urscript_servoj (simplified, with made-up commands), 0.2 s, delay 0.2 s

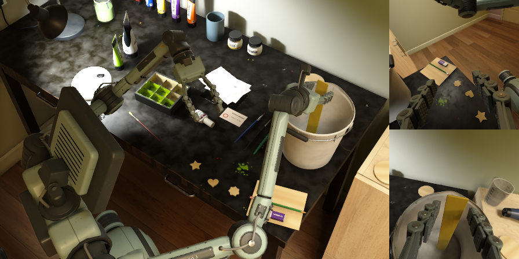R joints 90 20 -53 67 -128 68 21, 838 -73 289, 82 28 -50, 32 -95 0, 50. L joints 67 33 -25 89 -69 96 -38, 554 79 236, -8 -86 -50, -100 9 0, 65. Torso joints 209. Camera 56 -722 1274, 32 56 -76, 85 -52 -3
right: servoj([1.5687, 0.3453, -0.9213, 1.1687, -2.2393, 1.1794, 0.3611])
right: rq_move(145)
left: servoj([1.1650, 0.5765, -0.4422, 1.5533, -1.1976, 1.6801, -0.6651])
left: rq_move(111)
set_torso([0.209])

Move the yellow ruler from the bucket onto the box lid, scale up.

right: servoj([1.5688, 0.3303, -0.9255, 1.1381, -2.2434, 1.1591, 0.3505])
